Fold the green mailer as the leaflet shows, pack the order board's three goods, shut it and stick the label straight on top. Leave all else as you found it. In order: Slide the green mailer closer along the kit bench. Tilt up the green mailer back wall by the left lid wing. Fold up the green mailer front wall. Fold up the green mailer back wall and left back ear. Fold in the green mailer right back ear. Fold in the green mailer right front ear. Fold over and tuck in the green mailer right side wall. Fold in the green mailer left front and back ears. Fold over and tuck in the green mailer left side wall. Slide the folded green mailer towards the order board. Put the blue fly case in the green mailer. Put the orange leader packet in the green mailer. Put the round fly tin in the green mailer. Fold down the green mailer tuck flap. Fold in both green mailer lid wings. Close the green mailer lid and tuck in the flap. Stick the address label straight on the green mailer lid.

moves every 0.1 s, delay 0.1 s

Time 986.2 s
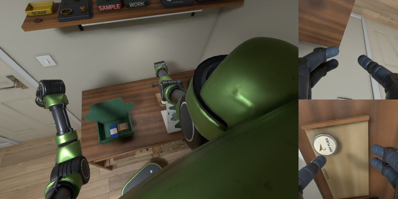C558 R526722407510599506476496597071t500456645i512543647m488544647e527630342 L373662341481592536412500452030t500524645i512477646m488477646e431639253 E459557

hold
hold
hold
hold
hold
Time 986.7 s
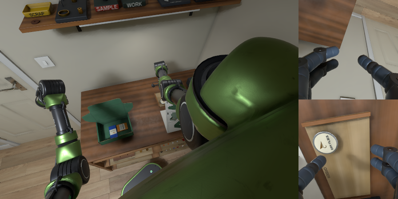C558 R525723407509599506476496597071t500456645i512543647m488544647e524630342 L372662341481591536412500452030t500524645i512477646m488477646e429639253 E459557

hold
hold
hold
R503507483
R504516469t500501500i500499500
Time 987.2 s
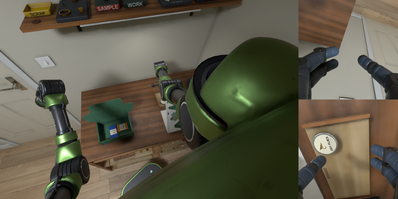C558 R525723407509599506476496597071t500456645i512543647m488544647e525630342 L372662341481591536412500452030t500524645i512477646m488477646e429639253 E459557

R505523461t500504500i500497500m500497500
R505523465500501500500t500501500i500499500m500500499
R503524476m500499500
R502524486
R501522494
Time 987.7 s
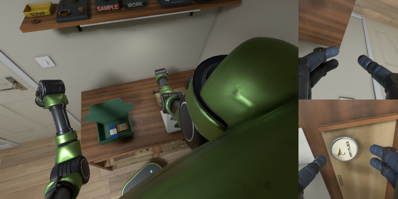C558 R527731396509599506477496597068t500457645i512542647m488542646e527640331 L372662341481591536412500452030t500524645i512477646m488477646e429639254 E459557

R500518497
R500511498
hold
hold
Rt500504500i500496500m500496500
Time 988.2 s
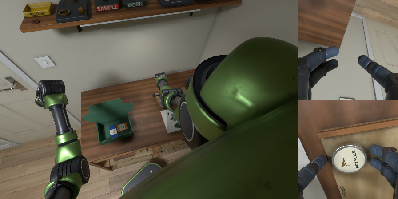C558 R527738394510599506477497597068t500457645i512542647m488542647e526637334 L372662341481592536412500452030t500524645i512477646m488477646e429639253 E459557

Rt500512500i500488500m500488500
Rt500512500i500488500m500488500
Rt500503500i500498500m500498500
Rt500507499i500495499m500495499
Rt500513497i500491498m500491498
